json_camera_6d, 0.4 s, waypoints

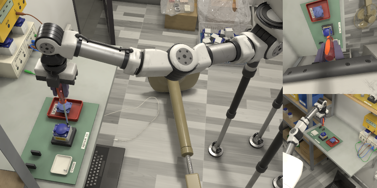R -250 -6 1022, -6 61 79, 99 14 -3, 22. Base. Camera 1066, 0 -61 -79
{"arm": {"position": [-0.250, -0.006, 1.022], "rotation": [0.126, -0.781, 0.612, 0.990, 0.139, -0.026], "gripper": 0.022}, "base": [0.000, 0.000, 0.000]}

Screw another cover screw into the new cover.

{"arm": {"position": [-0.249, -0.006, 1.022], "rotation": [-0.378, -0.747, 0.547, 0.924, -0.264, 0.278], "gripper": 0.000}, "base": [0.000, 0.000, 0.000]}
